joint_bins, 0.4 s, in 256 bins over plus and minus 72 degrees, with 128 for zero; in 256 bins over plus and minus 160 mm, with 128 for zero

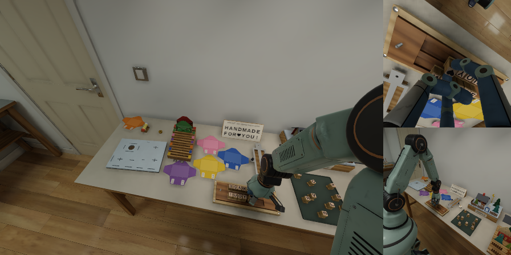R joints -1 23 131 -2 20 -89, 344 5 70, -1 -1 -100, -4 100 -1, 26, tips 0 29 102, 15 8 147, -15 9 147. Torso joints 283. Base. Head 11 44. Camera 52 226 737, 70 14 -70, 19 -98 0

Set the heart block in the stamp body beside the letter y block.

127 128 130 128 123 134 19 128 128 128 128 128 128 128 128 128 128 128 128 128 128 128
